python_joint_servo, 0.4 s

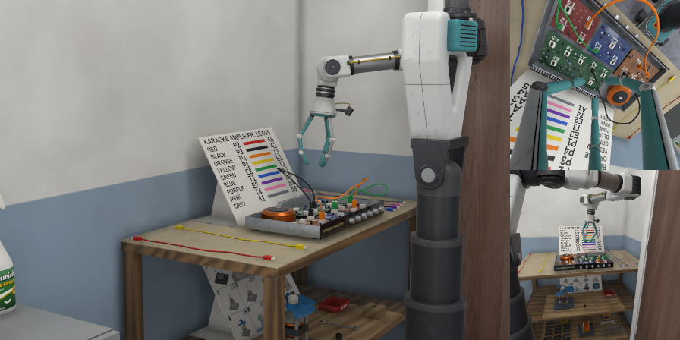R joints 81 70 -90 106 89 -76 -58, 540 -389 1023, 5 14 -99, -7 99 13, 46, tips 0 -29 199, 25 15 199, -25 14 200. Torso joints 496. Base. Camera -606 1649 1345, 55 -82 -15, -83 -56 0
arm.servo_j([1.422, 1.224, -1.563, 1.856, 1.558, -1.334, -1.019])
arm.gripper.move(0.046)
arm.move_thumb(0.000, -0.029, 0.199)
arm.move_index(0.025, 0.015, 0.199)
arm.move_middle(-0.025, 0.014, 0.200)
torso.move(0.496)
base.move(0.000, 0.000, 0.000)

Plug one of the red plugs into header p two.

arm.servo_j([1.465, 1.258, -1.529, 2.041, 1.577, -1.427, -0.674])
arm.gripper.move(0.031)
arm.move_thumb(0.000, -0.021, 0.199)
arm.move_index(0.019, 0.011, 0.199)
arm.move_middle(-0.018, 0.010, 0.200)
